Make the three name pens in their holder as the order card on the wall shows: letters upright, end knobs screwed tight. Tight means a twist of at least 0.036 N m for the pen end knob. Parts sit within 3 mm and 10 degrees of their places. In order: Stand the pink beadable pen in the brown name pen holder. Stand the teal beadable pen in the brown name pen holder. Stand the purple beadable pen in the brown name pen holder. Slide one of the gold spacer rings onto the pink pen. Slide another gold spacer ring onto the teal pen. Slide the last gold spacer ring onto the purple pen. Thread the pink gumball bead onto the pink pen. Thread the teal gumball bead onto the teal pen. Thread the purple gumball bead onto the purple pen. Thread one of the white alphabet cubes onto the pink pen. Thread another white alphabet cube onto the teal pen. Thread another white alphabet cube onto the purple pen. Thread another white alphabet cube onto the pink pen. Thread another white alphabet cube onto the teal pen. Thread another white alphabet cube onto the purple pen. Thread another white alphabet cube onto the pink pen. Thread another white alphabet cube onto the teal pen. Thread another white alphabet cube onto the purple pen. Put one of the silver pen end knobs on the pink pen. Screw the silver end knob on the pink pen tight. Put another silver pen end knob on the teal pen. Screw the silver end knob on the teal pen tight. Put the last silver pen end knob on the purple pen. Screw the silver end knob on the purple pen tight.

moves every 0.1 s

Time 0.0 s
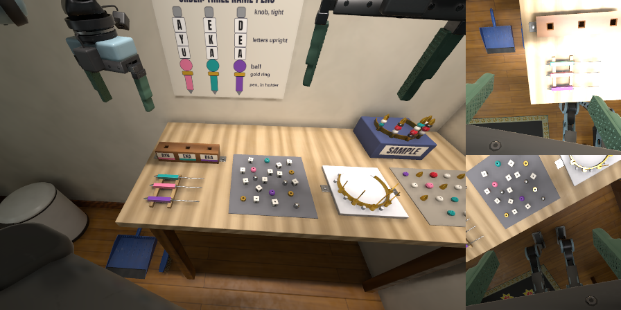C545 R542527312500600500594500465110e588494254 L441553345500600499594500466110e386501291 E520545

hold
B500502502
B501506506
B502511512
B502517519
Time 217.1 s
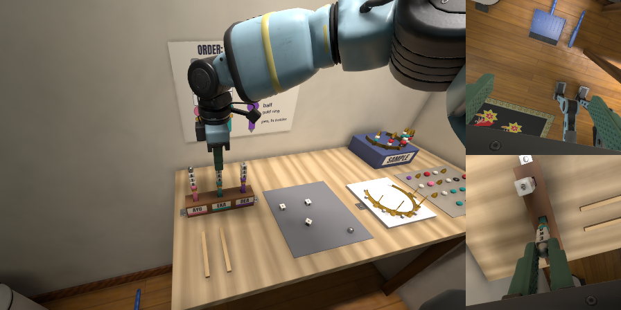C536 R491574344500600501515501401013e552498302 L382556282500600499595500531110e373504206 E482536

hold
R500502500
R500502500500496500510
R499502500500476500506e511517512
R499500500500454500500e521533522
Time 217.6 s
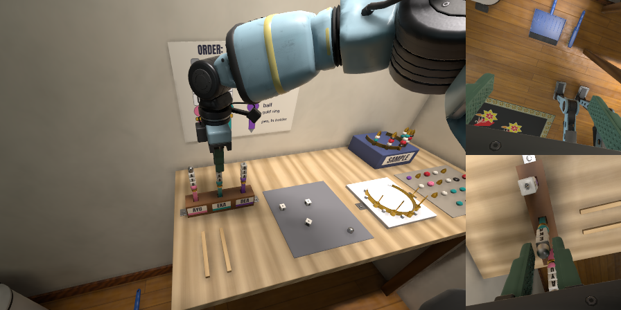C536 R491574344500600500529500404022e554501304 L382556282500600499595500531110e373504206 E482536

R501498502500445501500e519533520
R501498502500443501500
R500500500500442500500
R499499499500442500500e502508504
R499500500499443500500
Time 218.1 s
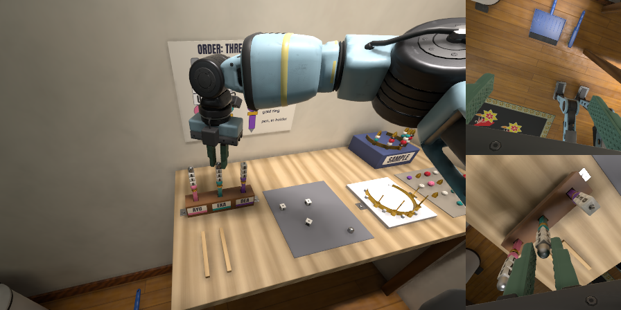C536 R491574344500600501598500479019e560512310 L382556282500600499595500531110e373504206 E482536

R500500500499443500500e501508503
R500501500500442500500
R500500500500442500500e502506502
R500500500500443500500
R500500500500443500500
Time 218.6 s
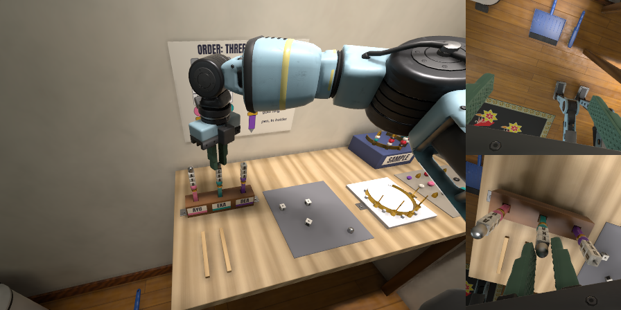C536 R491574344500600501565500576019e561517312 L382556282500600499595500531110e373504206 E482536

R500500500499442500500e502508502
R500500500499442500500
R499500500500443500500e501507502
R500500500500443501500
R500500500500442500500e501504501
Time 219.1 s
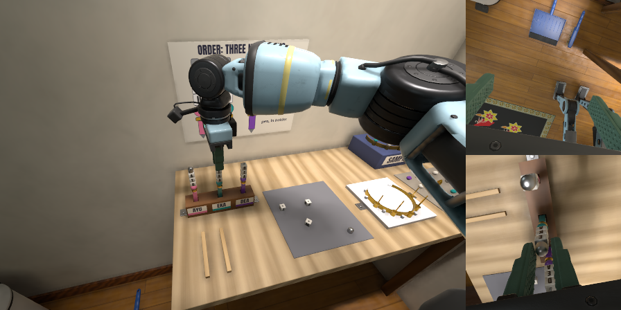C536 R491574344500600500463500593019e562522313 L382556282500600499595500531110e373504206 E482536

R500501500500442500500
R500500500500442500500e501504501
R500500500500443500500
R500499500500443500500
R500500500499442500500e499504501
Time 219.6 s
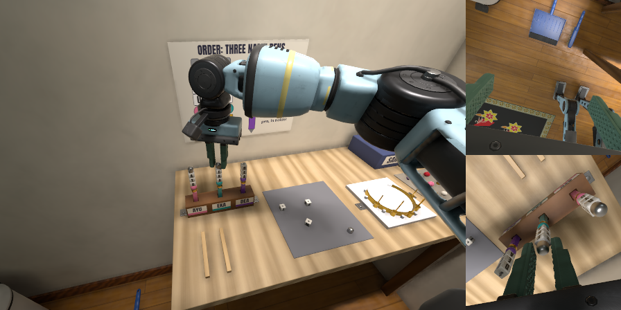C536 R491574344500600501401500511019e562525314 L382556282500600499595500531110e373504206 E482536

R500500500499442500500
R500500500500442501500
R500501500500442501500e501503501
R500500501500447500500
R500499500500467500500
